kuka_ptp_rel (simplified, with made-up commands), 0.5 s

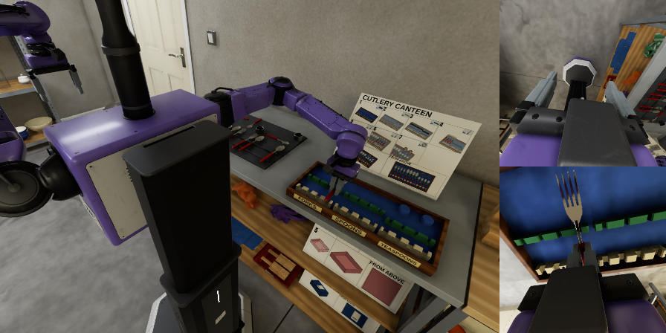R joints 79 89 -71 108 123 -99 -76, -278 -472 915, 0 0 -100, -100 -1 0, 11. L joints 146 2 41 71 8 -101 69, 523 39 1182, 0 0 -100, 0 -100 0, 94. Torso joints 758. Base. Camera -465 210 1486, 52 -60 -60, -74 -67 3

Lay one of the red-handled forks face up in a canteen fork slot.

R: PTP_REL {A1 1.12, A2 0.70, A3 1.36, A4 -0.69, A5 -0.91, A6 3.25, A7 -1.50}
R: GRIP(0.0)
